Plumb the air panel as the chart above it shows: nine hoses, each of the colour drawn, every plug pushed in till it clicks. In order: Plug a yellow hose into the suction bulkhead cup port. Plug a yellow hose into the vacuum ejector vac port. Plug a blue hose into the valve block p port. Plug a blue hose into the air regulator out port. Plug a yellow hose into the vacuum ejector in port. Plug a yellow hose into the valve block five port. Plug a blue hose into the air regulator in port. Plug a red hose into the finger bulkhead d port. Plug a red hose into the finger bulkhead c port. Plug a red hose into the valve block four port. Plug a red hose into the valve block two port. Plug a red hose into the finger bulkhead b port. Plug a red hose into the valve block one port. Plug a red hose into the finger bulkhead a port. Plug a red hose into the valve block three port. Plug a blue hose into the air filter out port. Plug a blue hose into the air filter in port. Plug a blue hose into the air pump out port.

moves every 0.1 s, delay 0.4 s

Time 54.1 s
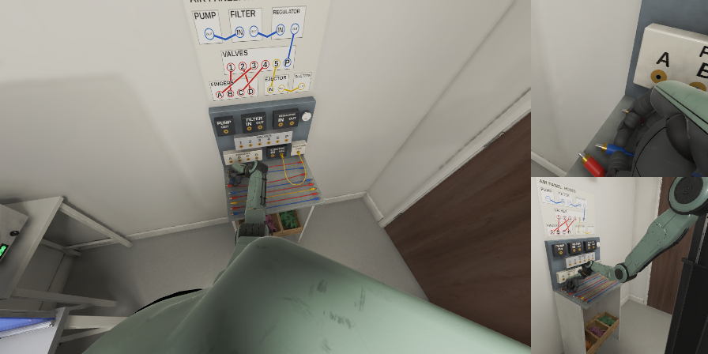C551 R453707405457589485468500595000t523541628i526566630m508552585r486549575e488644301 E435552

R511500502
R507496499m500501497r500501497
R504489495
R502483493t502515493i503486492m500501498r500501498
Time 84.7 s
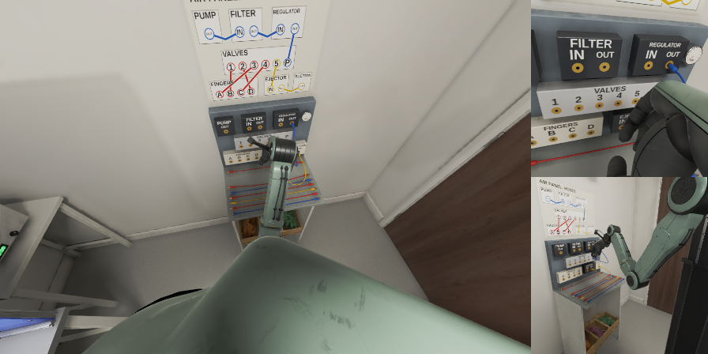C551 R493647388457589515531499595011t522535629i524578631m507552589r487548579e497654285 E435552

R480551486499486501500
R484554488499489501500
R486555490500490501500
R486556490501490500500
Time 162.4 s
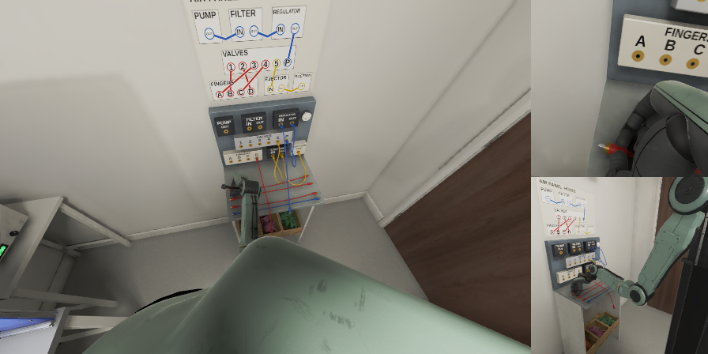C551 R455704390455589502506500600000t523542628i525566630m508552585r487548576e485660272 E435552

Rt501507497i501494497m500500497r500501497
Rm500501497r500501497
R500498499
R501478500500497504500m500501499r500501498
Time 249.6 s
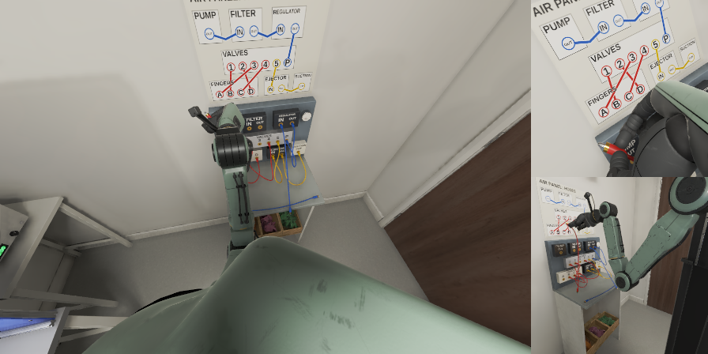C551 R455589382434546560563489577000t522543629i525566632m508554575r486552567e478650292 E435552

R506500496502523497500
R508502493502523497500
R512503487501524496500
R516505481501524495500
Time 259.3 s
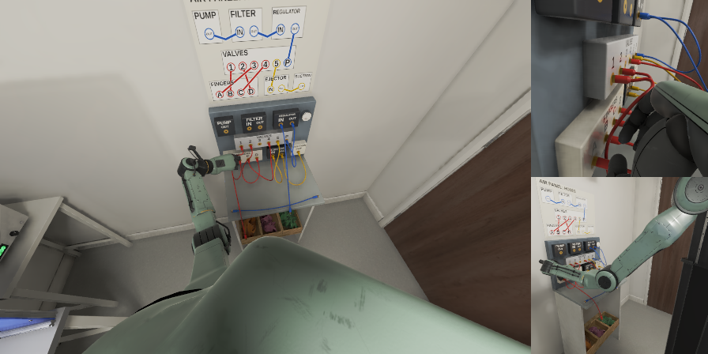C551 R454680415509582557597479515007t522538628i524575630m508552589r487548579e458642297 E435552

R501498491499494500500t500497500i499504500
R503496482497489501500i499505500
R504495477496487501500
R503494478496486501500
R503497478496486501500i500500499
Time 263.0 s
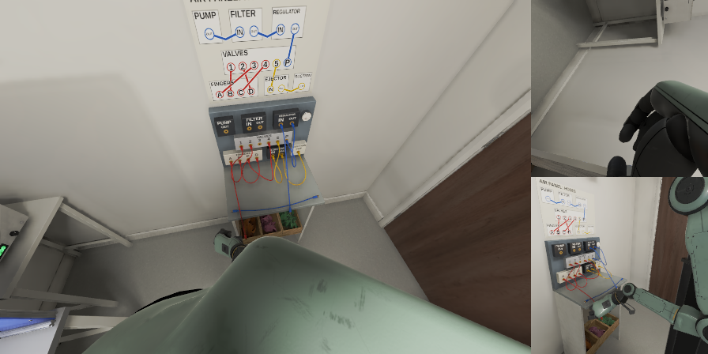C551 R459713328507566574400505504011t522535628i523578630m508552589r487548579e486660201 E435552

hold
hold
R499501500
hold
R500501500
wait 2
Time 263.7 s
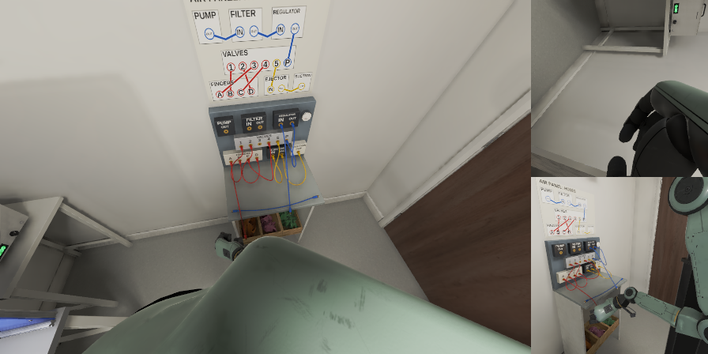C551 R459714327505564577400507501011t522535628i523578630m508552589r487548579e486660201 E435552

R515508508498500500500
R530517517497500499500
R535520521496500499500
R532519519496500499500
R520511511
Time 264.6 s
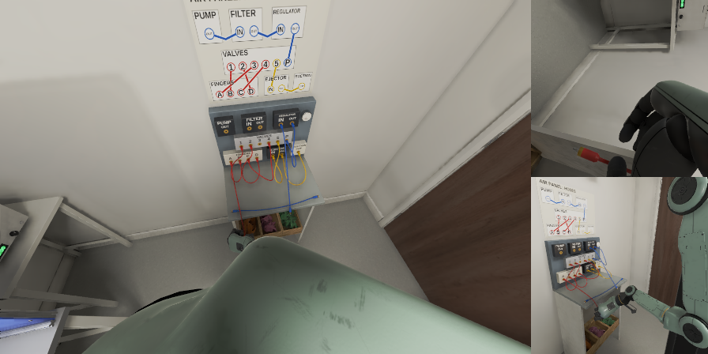C551 R474723335505568574400507500011t522535628i523577630m508552589r487548579e481664214 E435552

R498506504501500499500
R497511507502499500500
R496512506502499500500
R497512504502500500500
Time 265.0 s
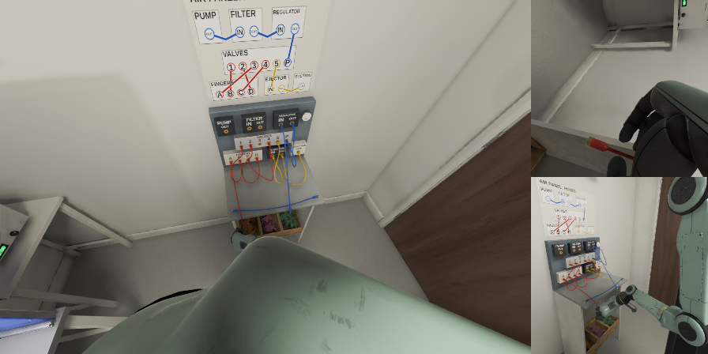C551 R474723336506568573400508501011t522535628i523578630m508552589r487548579e481664215 E435552

R499512502
R501510499
R501506498
R500502499
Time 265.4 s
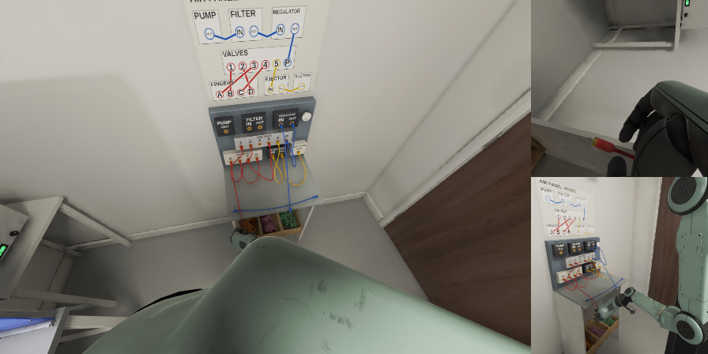C551 R473728338506566575400508500011t522535628i523578630m508552589r487548579e482664217 E435552

hold
hold
hold
hold
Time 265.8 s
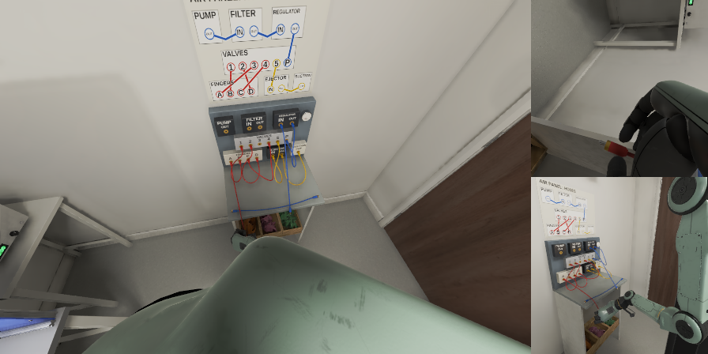C551 R473731338505565575400508500011t522535628i523578630m508552589r487548579e482665217 E435552

Rt500503500i500497500
Rt500505500i501495500
hold
Ri501495500
Ri500495500
Rt500501500i500495500
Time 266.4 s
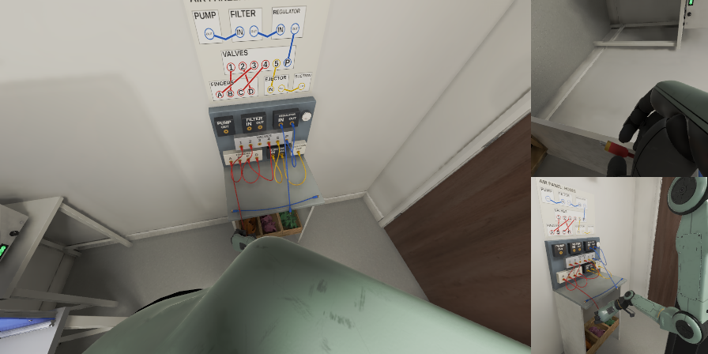C551 R473731338505565575400508500007t522537628i524575630m508552589r487548579e482665217 E435552

Rt500502500i500495500
Rt500499500i500499500
Rt501505497i501495497m500500499r500500499
Rt501511494i502490493m500500496r500500496
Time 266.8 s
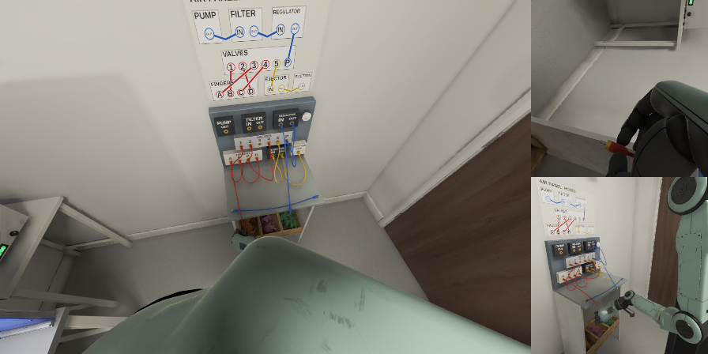C551 R473731338505565575400508500002t522540629i524569631m508552589r487548579e482665217 E435552

Rt502515492i503487491
Rt502514494i503488493m500500496r500500496
Rt502515494i502487494m500500496r500500497
Rm500500496r500500497
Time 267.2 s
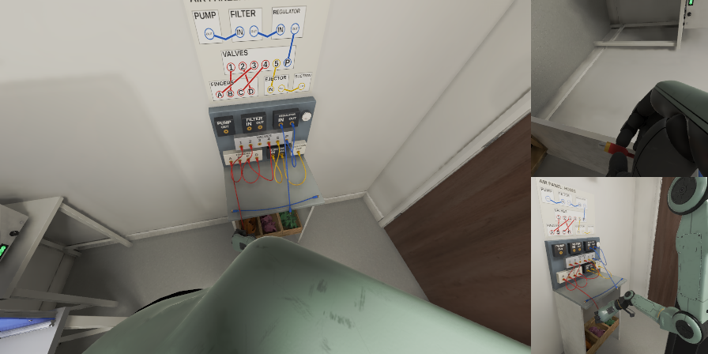C551 R473731338505565575400508500000t522541627i525567630m508552587r487548578e482665217 E435552

Rt503515493m500500496r500501497
Rt504515492i496488493m500500496r500501497
hold
Rt505515492m500501497r500501497
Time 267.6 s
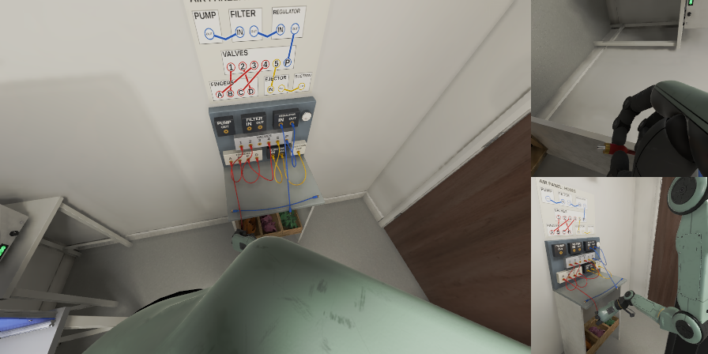C551 R473731338505565575400508500000t521542628i531564629m508553582r487548573e482665217 E435552

hold
hold
R500497500m500501499r500502499
R500490499
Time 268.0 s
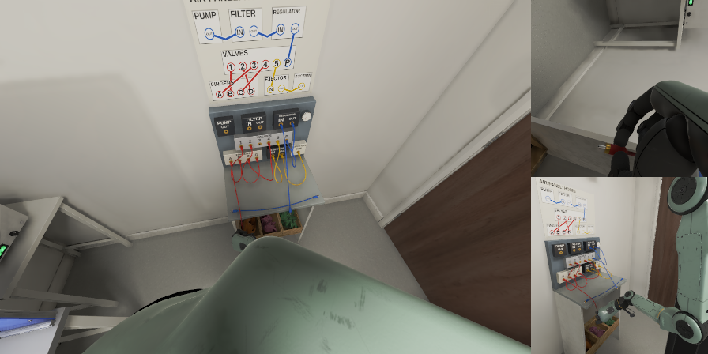C551 R473731338505565575400508500000t521542628i527565630m508553578r487549570e482665217 E435552

R500482497
R501475496
R501478497
hold
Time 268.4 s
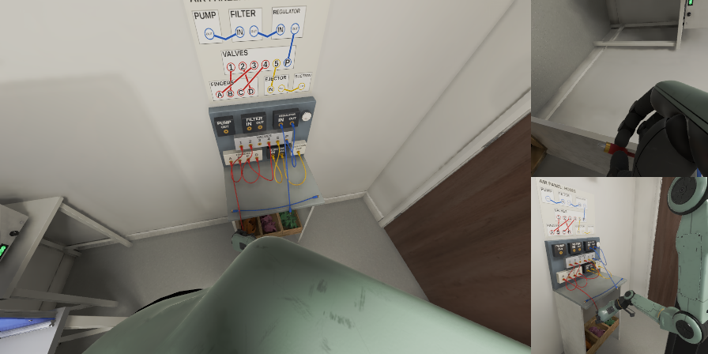C551 R473729338505565575400508500000t522542628i527565630m508554576r486552568e482664217 E435552

R500498500
Rt505516491
hold
hold
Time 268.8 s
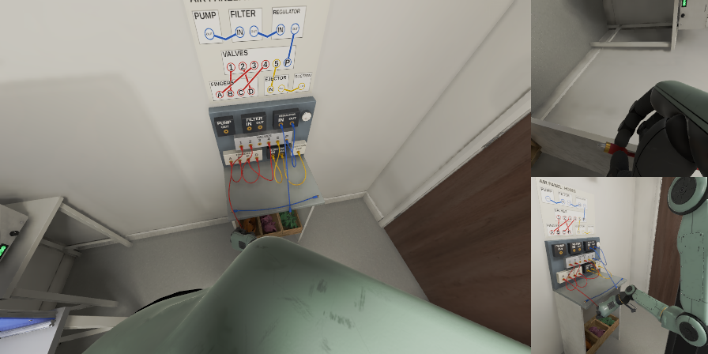C551 R473721337505566575400508500000t522542628i527565630m508554576r486552568e481664214 E435552

hold
hold
R500486502495507504500
R500471503490514507500
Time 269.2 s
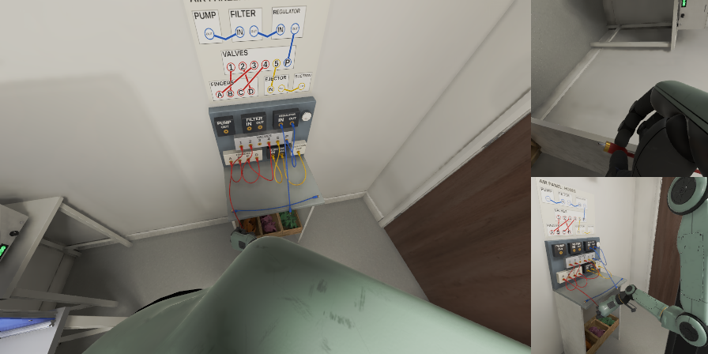C551 R473721336505565575400508500000t523542628i527566630m508554576r486552568e481664214 E435552

R499466503488516508500
R500468505487517510500
R501469509486517512500
R502470511485517513500
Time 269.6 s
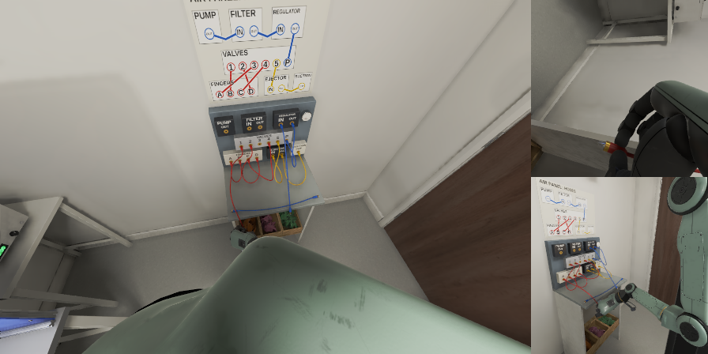C551 R473715337509571569401503510000t523542628i526565630m508554576r486552568e481664214 E435552

R504470513484518515500
R505470516483519516500
R506471518482520517500
R507471519481521519500
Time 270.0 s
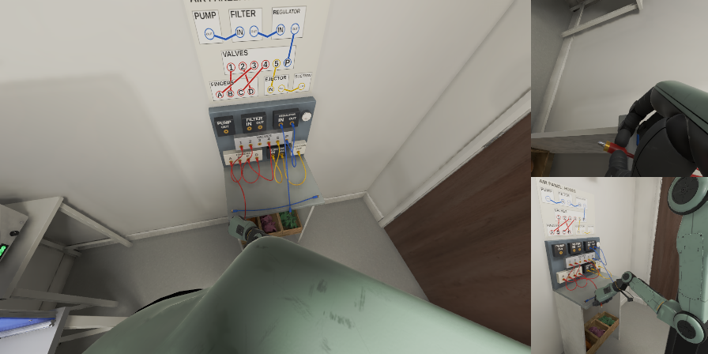C551 R474702339511586550407491536000t523542628i526566630m508554576r486552568e483665220 E435552

R508471520481522520500
R509470522481523521500
R510469523482524521500
R511469524485526520500
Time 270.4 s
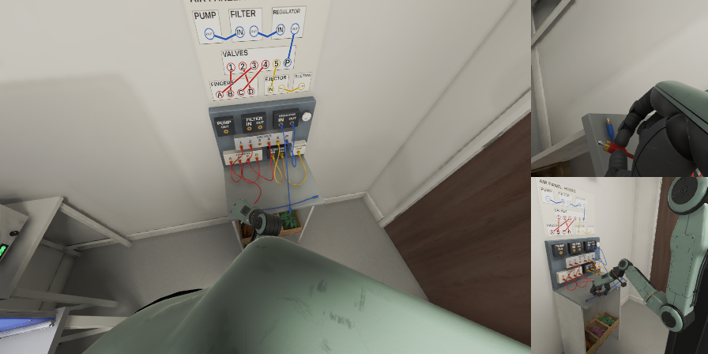C551 R476689345498597524426482565000t523542628i526566630m508554576r486552568e486667236 E435552

R512470525489528519500
R513471527494530518500
R514471529499532516500
R514472529502534514500
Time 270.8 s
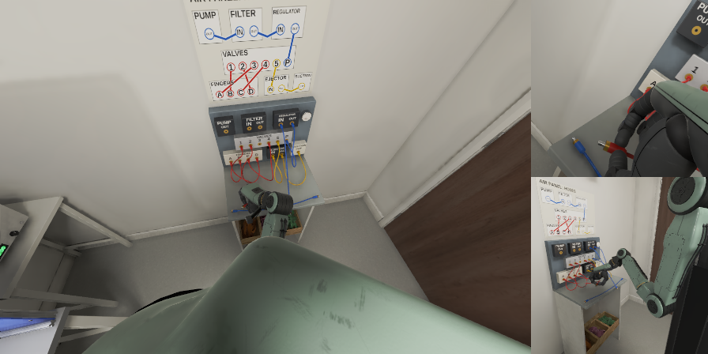C551 R479676355471596504461485591000t523542628i526566630m508554576r486552568e491665253 E435552

R514474529503534512500
R512478530503533510500
R511483531502532508500
R509490534500532507500
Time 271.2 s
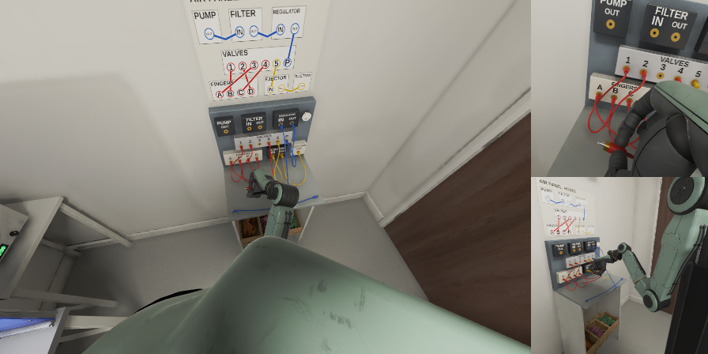C551 R485663368452586518512486598000t523542628i526566630m508554576r486552568e492665256 E435552

R508498537498532506500
R507504540496531504500
R506511543494530503500
R505515544492529502500
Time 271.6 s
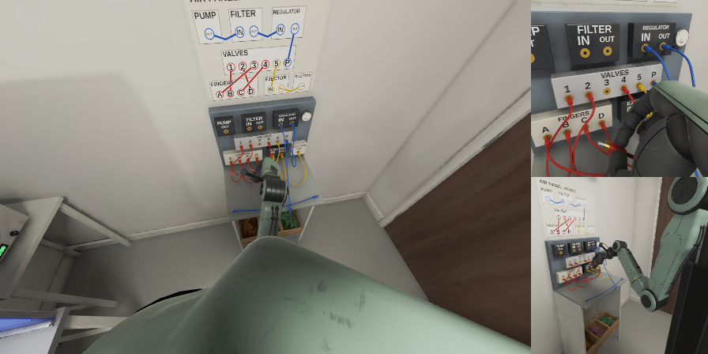C551 R491655383456579542558490580000t523542628i526566630m508554576r486552568e490664261 E435552

R503516541492526502500
R502514537493522501500
R500513534494519501500
R497511533495517501500
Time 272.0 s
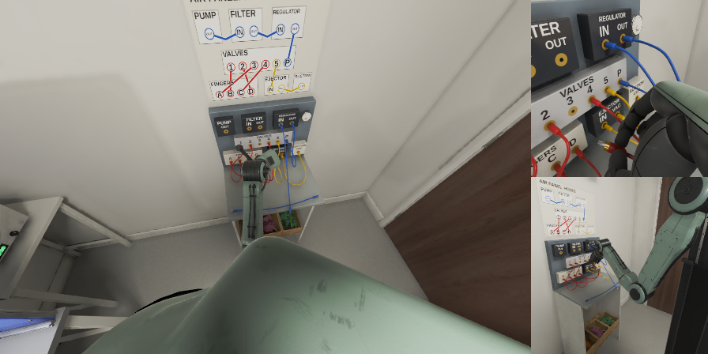C551 R495659402472581552588501547000t524542628i526566630m508554576r486552568e486657279 E435552

R496508523496511500500
R497504510t501517492i502485491
R499501501
hold
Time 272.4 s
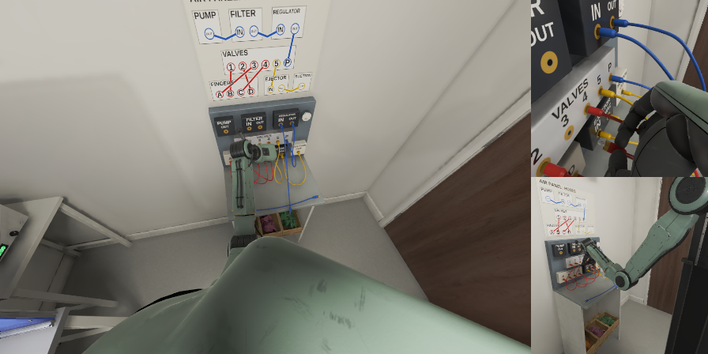C551 R496665417484585551598507518000t524542628i526566630m508554576r486552568e481646298 E435552

hold
hold
hold
hold
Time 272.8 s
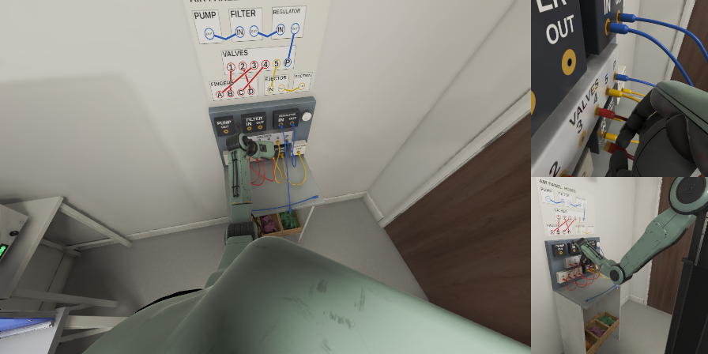C551 R495666420487586550599507515000t523543628i525566631m508554576r486552568e480644302 E435552

hold
R499500505500499500500
R498500510500497500500
R497500511
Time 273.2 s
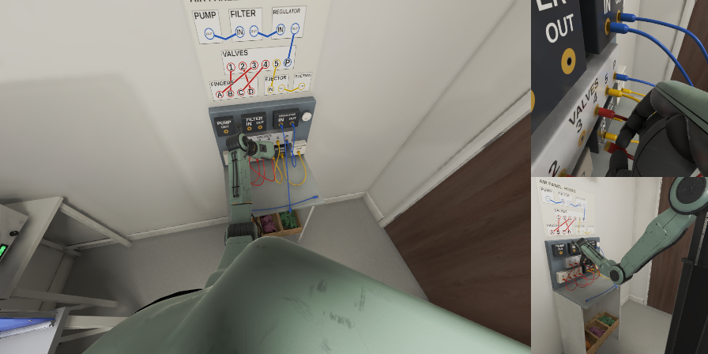C551 R495666420487586550599507515000t523543629i525566631m508554576r486552568e480644301 E435552

R498499510500499500500
R498499508
R499500506
R499499504
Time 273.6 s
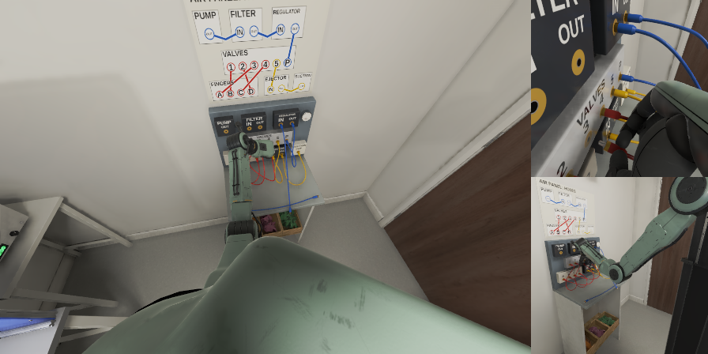C551 R495666423485586550598507517000t523543629i525566631m508554576r486552568e480642303 E435552

R499496502
R499494502
R499493502
hold
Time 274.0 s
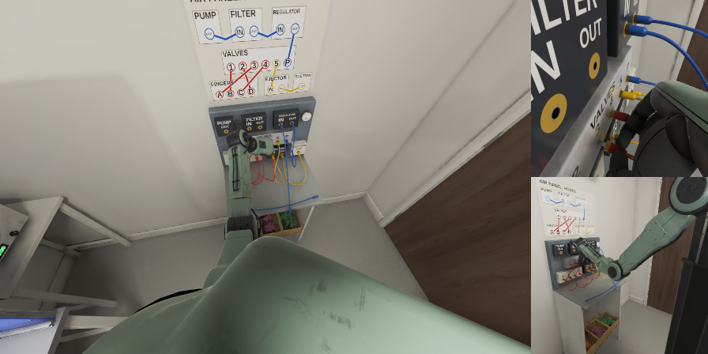C551 R494665425485586549598507517000t522543629i525566631m508554576r486552568e480640306 E435552

hold
hold
hold
hold
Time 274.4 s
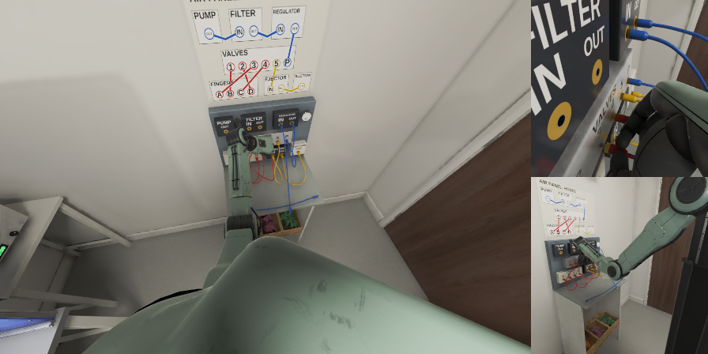C551 R494664425485586549598507517000t522543629i525566631m508554576r486552568e480640306 E435552

Rt503519490i504482488
R498496503t504523486i505478484
R496494505t504524486i505477484
R496494507
R496495507
R496496507
R496498506
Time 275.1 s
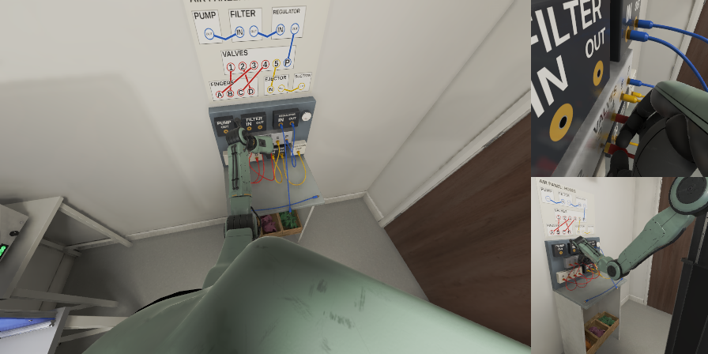C551 R494664426485586549598507517000t521543629i525567632m508554576r486552568e480639307 E435552

R497497505
R497497505
R496497506
hold
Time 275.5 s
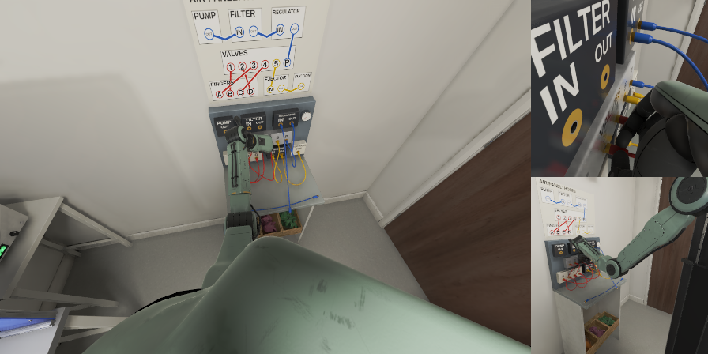C551 R493663427486586549598507517000t521544629i525567632m508554576r486552568e479638308 E435552

R496497506
hold
R496497507
hold
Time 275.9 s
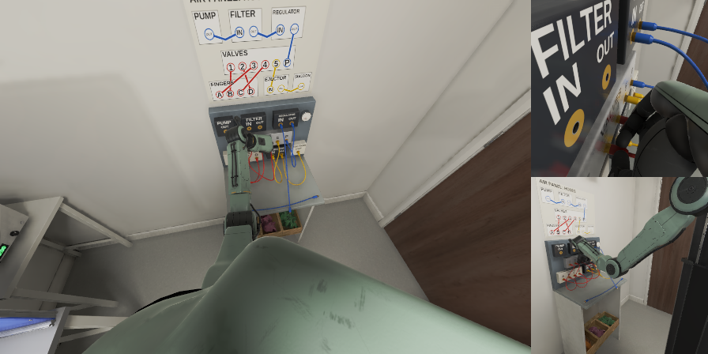C551 R493663428486586549598507517000t520544629i524567632m508554576r486552568e479637309 E435552

hold
R498499501t504519489i504480487
R497498501t502508497i502492496
R497497501t499500500i499500500
R497496501t500499500i500501500
R498492499t500498500
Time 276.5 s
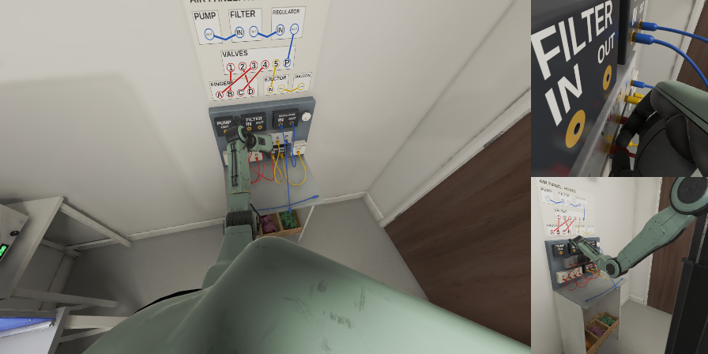C551 R493663428485586549598507517000t520544629i525567632m508554576r486552568e479638308 E435552

R500488496i500500499
R501484491t500497500i500501499
R503484487t501494500i499507499m500499504r500499503
R502490491t501495500m500498508r500499506
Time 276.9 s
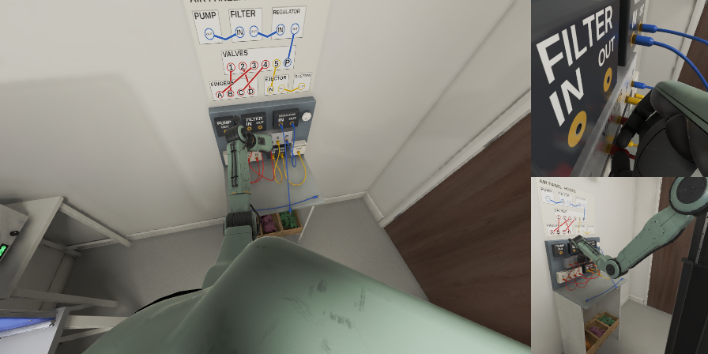C551 R493661427485586549598507517000t520543629i524569633m508554576r486552568e480638308 E435552

Rt501498500i499504499m500498509r500499506
Rm500499508r500499506
R500500500t501501500m499500505r500498505
Rm499501503r500498505
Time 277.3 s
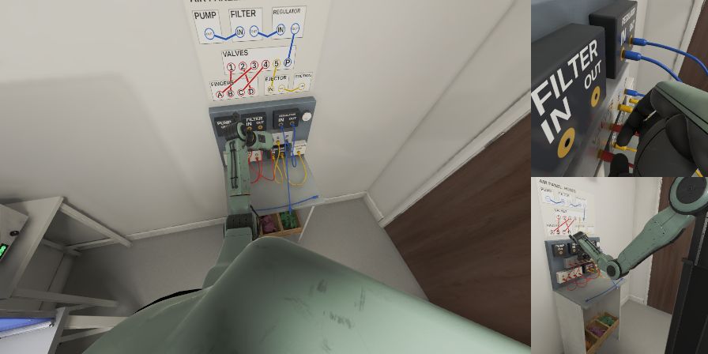C551 R494655423485586550598507517007t521538629i524574632m508553580r487551571e480639307 E435552

R501500497500498499500t501499500i500501500m500501502
R506502486501489494500t500497500i500502500
R511504474502479490500m500500501
R513505467502474488500
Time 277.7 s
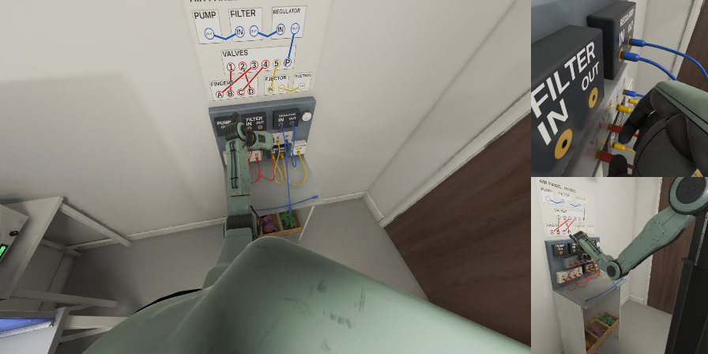C551 R494656423485586549598507517007t522538629i523575631m508552588r487549578e480639306 E435552

R514505466502473486500
R514506466502472486500
R513506467502472487500
R513505468502474487500
